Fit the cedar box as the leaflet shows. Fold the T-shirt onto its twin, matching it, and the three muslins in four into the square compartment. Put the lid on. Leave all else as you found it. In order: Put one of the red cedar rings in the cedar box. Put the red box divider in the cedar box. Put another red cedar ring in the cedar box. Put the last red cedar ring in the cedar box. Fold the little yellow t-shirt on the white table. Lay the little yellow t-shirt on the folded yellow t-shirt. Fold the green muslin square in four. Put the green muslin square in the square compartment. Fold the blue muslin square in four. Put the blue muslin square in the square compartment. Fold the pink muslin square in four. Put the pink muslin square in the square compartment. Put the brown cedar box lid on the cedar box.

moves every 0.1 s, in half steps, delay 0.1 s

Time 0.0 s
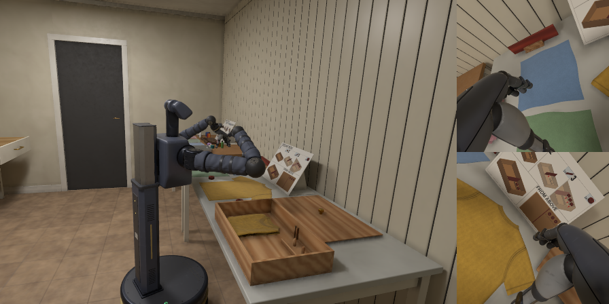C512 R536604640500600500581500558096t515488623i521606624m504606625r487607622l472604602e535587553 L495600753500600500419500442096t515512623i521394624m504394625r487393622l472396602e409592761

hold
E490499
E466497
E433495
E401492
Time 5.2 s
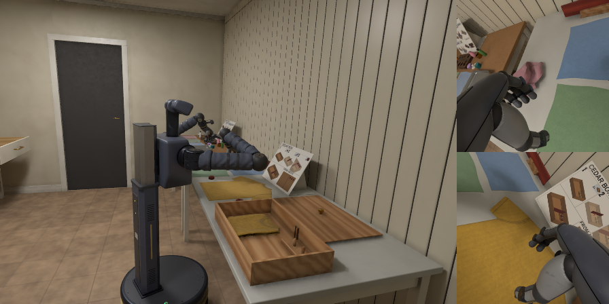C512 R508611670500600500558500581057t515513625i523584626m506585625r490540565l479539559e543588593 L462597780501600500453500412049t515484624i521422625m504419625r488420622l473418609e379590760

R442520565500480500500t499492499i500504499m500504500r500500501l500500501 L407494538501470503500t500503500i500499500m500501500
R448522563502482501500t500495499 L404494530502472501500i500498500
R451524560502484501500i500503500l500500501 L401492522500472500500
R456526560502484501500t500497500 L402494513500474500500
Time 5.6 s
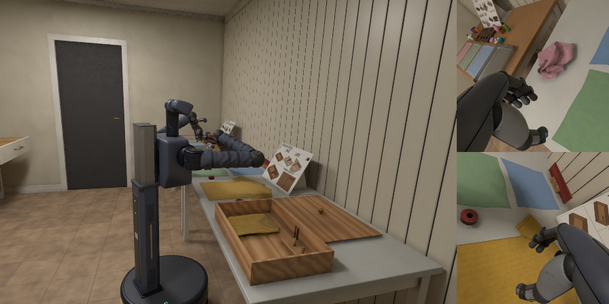C512 R496616684500600500546500589066t515507624i523588625m506588625r490540566l479539559e540590610 L441595788500600500474500404049t515485624i521421625m504421625r488420622l473418609e363588755

R461530559500484500500 L401496505500476500500
R465532556500486500500 L399496500499476502500
R468532553503488499500 L399496496499476502500
R472532551503490499500 L400496494500478500500e424484441
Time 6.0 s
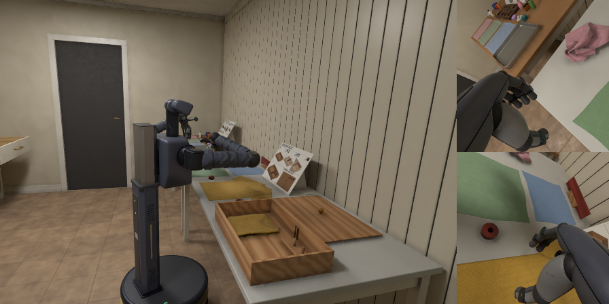C512 R488622696500600499536501593068t515505624i523588626m506589625r490540566l479539560e537593619 L421595789500600500490500400050t515486624i521421625m504421625r488420622l473418609e349585748

R475532550502490501500 L398496493500478500500e431488438
R477534549500490500500 L398496493500478500500e438492437
R477534549500492500500 L400496494499478502500
R477534549502492501500 L400496494499478502500
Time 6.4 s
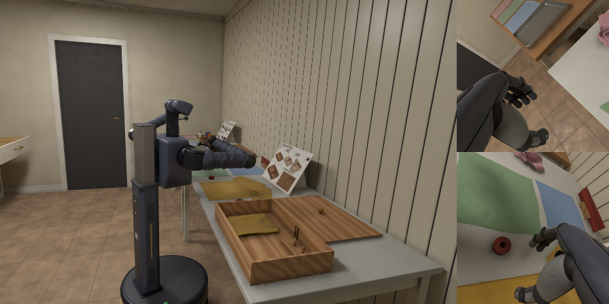C512 R482630709500600499528501596068t515505624i523588626m506589625r490540566l479539560e531597630 L396594787500600500510500400050t515486624i521421625m504421625r488420622l473418609e331581731

R477534549502492501500 L400496494500478500500
R482528540501492498500 L415496495500480500500e461482435
R485520529500494500500 L437498497500486500500e473480448
R492512516502496501500 L463498497500492500500
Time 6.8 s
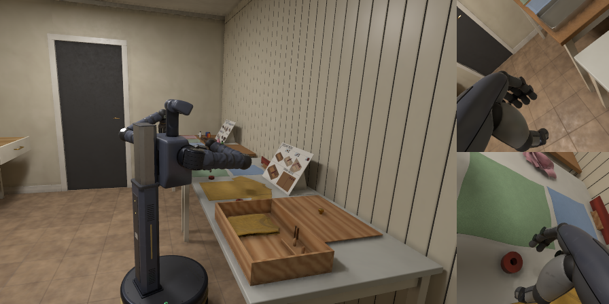C512 R477636718500600499523500597068t515505624i523588626m506589625r490540566l479539560e527600635 L377593786500600500524500403050t515486624i521421625m504421625r488420622l473418609e323579720

R499504506
hold
R500498500
hold
